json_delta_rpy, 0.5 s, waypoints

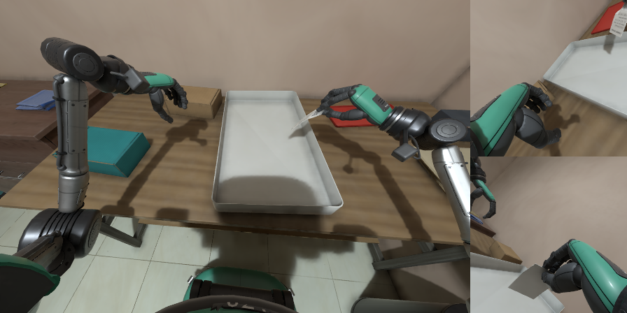R 557 -199 1013, 52 60 -60, 40 45 80, 0, tips 15 42 124, 23 51 125, 4 53 125, -12 47 120, -27 50 109. L 516 218 1013, 17 -7 -98, -90 38 -19, 45, tips 15 -17 125, 21 -77 125, 4 -77 125, -13 -78 122, -27 -79 109. Base. Head 6 41. Camera 147 8 1270, 64 7 -76, 10 -100 -1

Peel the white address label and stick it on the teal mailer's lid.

{"right": {"position": {"x": -0.5, "y": 0.1, "z": 0.4}, "thumb": {"thumb_x": 1.3, "thumb_y": 13.6, "thumb_z": -4.9}, "index": {"index_x": -2.6, "index_y": -12.2, "index_z": -5.4}, "middle": {"middle_x": 0.4, "middle_y": -6.7, "middle_z": -3.9}, "ring": {"ring_x": -0.2, "ring_y": -0.1, "ring_z": 0.1}, "little": {"little_x": 0.1, "little_y": 0.0, "little_z": 0.0}}, "left": {"position": {"x": -0.5, "y": 0.2, "z": 0.3}, "grip": 0.47, "thumb": {"thumb_x": -0.2, "thumb_y": 0.2, "thumb_z": 0.0}, "index": {"index_x": 0.1, "index_y": -0.3, "index_z": 0.0}, "middle": {"middle_x": 0.0, "middle_y": 0.4, "middle_z": 0.4}, "ring": {"ring_x": 0.0, "ring_y": 0.2, "ring_z": 0.0}, "little": {"little_x": 0.3, "little_y": -0.6, "little_z": 0.0}}, "base": {"forward": -12.1, "left": 136.2, "turn_left": -0.6}}
